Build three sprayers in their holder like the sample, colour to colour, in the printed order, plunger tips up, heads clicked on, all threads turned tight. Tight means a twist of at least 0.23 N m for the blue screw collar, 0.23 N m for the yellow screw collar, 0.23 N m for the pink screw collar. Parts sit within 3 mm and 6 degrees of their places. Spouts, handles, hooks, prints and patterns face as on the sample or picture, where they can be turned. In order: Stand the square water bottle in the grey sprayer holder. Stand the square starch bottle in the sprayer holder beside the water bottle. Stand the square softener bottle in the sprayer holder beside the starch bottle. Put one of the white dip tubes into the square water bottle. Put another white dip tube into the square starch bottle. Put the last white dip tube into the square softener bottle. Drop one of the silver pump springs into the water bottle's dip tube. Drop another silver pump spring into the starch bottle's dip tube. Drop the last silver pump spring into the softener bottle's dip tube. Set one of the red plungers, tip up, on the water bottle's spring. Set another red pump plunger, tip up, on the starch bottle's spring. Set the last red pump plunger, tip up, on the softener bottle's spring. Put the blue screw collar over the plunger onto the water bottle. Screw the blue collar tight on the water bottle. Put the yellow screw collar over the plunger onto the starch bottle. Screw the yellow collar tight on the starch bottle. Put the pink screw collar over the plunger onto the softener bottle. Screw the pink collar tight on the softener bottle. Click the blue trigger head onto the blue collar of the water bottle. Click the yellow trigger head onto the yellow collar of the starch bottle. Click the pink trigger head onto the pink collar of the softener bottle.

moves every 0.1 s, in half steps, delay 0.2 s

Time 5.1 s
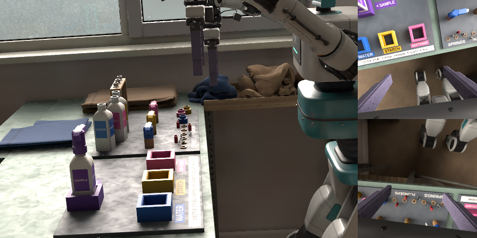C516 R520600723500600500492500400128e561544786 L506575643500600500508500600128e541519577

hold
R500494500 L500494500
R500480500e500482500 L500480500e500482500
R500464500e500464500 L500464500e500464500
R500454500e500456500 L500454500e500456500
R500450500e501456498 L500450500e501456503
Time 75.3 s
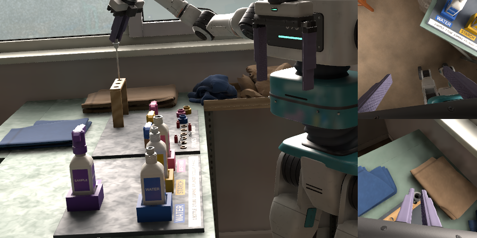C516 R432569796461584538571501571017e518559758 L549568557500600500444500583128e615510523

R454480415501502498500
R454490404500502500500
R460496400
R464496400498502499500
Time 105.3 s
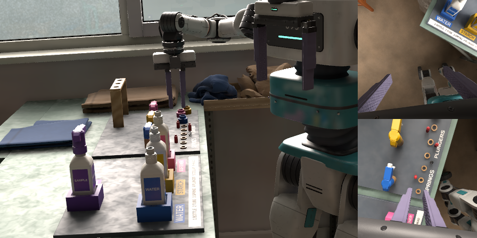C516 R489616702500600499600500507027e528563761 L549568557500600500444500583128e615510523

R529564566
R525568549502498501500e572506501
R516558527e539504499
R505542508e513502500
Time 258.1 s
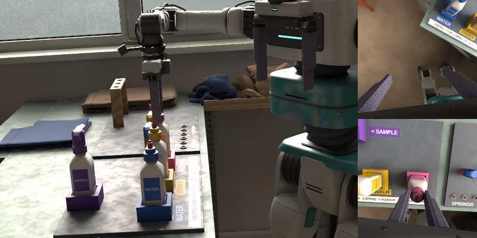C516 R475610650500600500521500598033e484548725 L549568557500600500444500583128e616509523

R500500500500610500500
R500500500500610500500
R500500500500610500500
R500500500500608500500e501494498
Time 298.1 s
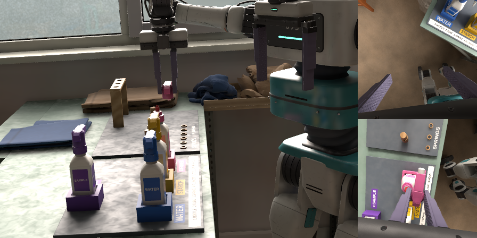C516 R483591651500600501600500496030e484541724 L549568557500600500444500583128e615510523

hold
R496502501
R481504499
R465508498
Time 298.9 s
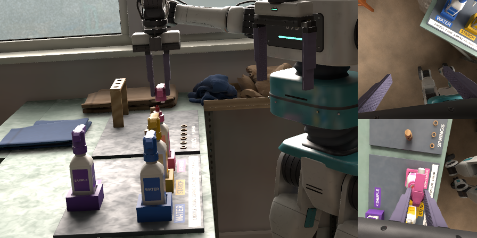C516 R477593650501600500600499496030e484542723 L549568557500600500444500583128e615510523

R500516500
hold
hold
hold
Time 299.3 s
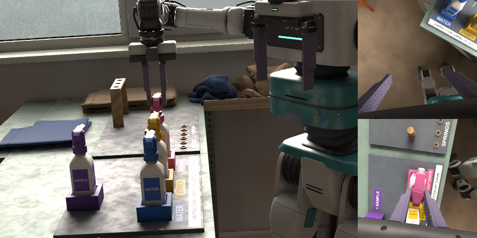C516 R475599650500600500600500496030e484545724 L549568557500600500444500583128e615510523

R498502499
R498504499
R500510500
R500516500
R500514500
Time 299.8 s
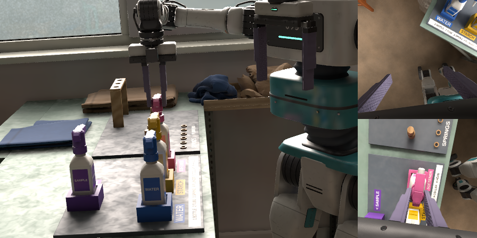C516 R475600650500600500600500496030e484545724 L549568557500600500444500583128e615510523

hold
hold
hold
hold
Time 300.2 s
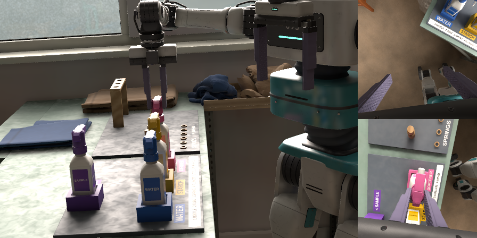C516 R475601650500600500600500496030e484545724 L549568557500600500444500583128e615510523

R500512500
R500518500
R500526500
R500532500
R500538500
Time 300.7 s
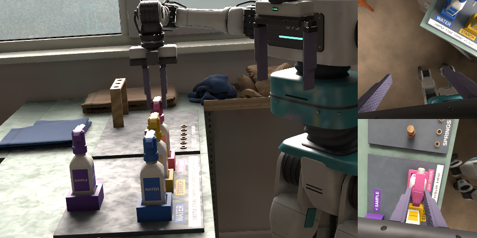C516 R475602650500600500600500496030e484545724 L549568557500600500444500583128e615510523

R500542500
R500536500
hold
hold
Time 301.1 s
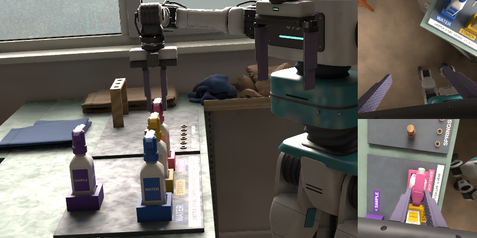C516 R475603650499600500600501496030e484546724 L550568557500600500444500583128e615510523

hold
R500528500
R500518500
R500510500
R500504500500500500517
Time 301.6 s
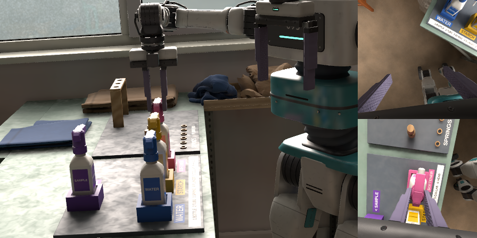C516 R475603650500600500600500496030e484546724 L549568557500600500444500583128e615510523

R500502500
hold
hold
hold
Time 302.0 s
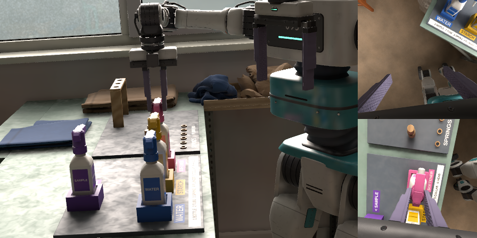C516 R475603650500600500600500496034e484546724 L549568557500600500444500583128e615510523

hold
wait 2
R500486500
R502470501e501482498
R504452499
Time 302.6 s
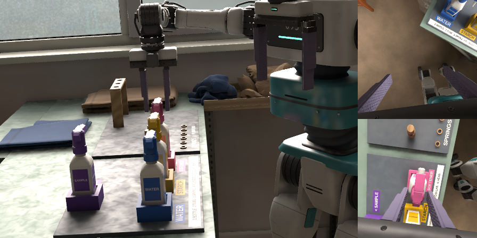C516 R475603650500600500600500496047e484546724 L549568557500600500444500583128e615510523

R509444499500500500540
R530454500501500498540
R553472500501500498540
R573488499500500500540
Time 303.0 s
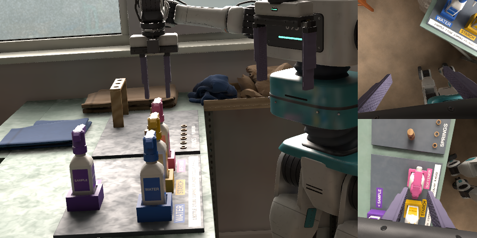C516 R477592650500600500600500496047e484542723 L549568557500600500444500583128e615510523

R582496498500500500540
R566500499500500500540
R543502499501500498540
R520502499501500498539
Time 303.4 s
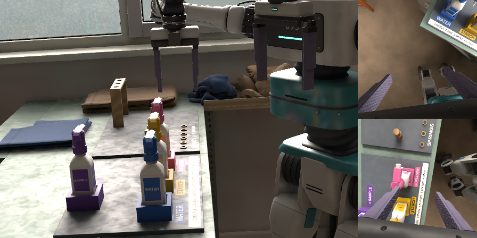C516 R493590650499600500600501496087e483540722 L549568557500600500444500583128e615510523

hold
hold
hold
hold
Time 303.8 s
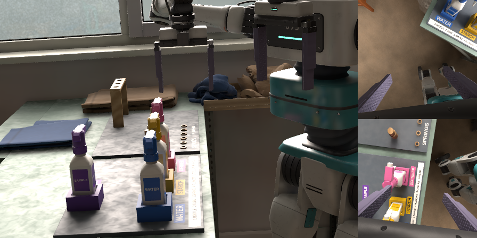C516 R496590650499600500600501496128e483540721 L549568557500600500444500583128e615510523

hold
hold
hold
hold
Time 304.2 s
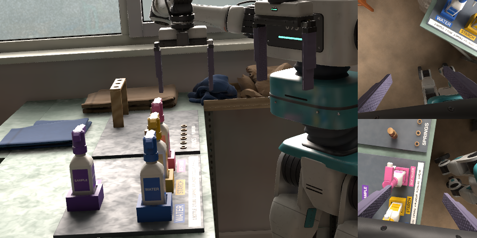C516 R496590650500600500600500496128e483540721 L549568557500600500444500583128e615510523

hold
hold
hold
hold
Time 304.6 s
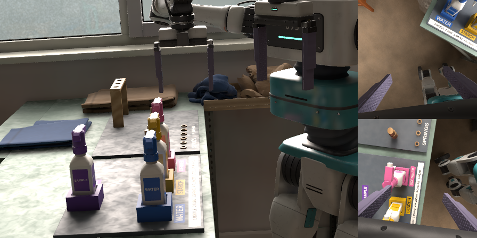C516 R496590650500600500600500496128e483540721 L549568557500600500444500583128e615510523

done
